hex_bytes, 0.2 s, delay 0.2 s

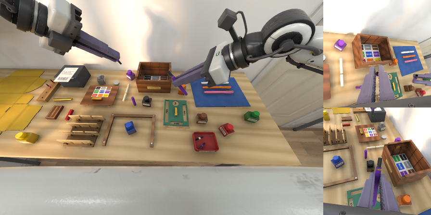R 58 272 300, -65 70 30, 42 0 91, 12. L -164 209 357, 56 71 42, 81 -58 -10, 8. Base. Head 0 56. Camera 454, 0 83 56, 100 0 0

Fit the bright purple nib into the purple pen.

800800800800800800FF9797A1993B6CA79C87FFFF800800800800800
